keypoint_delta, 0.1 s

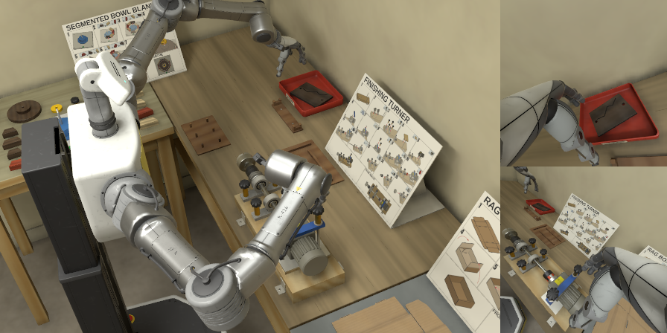R 15 1189 1174, -24 97 6, 75 14 65, 89, tips 10 -2 134, 25 104 136, 6 104 135, -12 104 131. L 35 1345 2036, 1 100 1, -74 2 -68, 99, tips 9 6 134, 25 -108 136, 7 -109 136, -11 -44 71. Base. Camera 1492, -6 66 74, 100 9 0

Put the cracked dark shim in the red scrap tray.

done
